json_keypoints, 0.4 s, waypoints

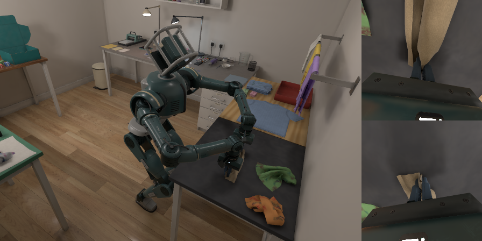R 516 -161 773, 1 2 -100, -100 1 -1, 5. L 515 60 774, 1 -2 -100, -100 1 -1, 6. Base. Camera 635 -940 1592, -38 73 -57, 86 50 6
{"right": {"points": [514.5, -164.0, 893.1, 528.2, -161.2, 773.3, 503.4, -161.1, 773.0]}, "left": {"points": [513.4, 62.6, 893.5, 501.6, 59.9, 773.4, 527.6, 59.7, 773.7]}, "base": [0.0, 0.0, 0.000]}

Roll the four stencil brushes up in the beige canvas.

{"right": {"points": [514.2, -165.3, 894.1, 525.1, -163.0, 774.2, 505.1, -162.8, 774.1]}, "left": {"points": [513.9, 63.4, 894.5, 500.7, 61.2, 774.5, 527.8, 61.0, 774.6]}, "base": [0.1, 0.1, 0.000]}
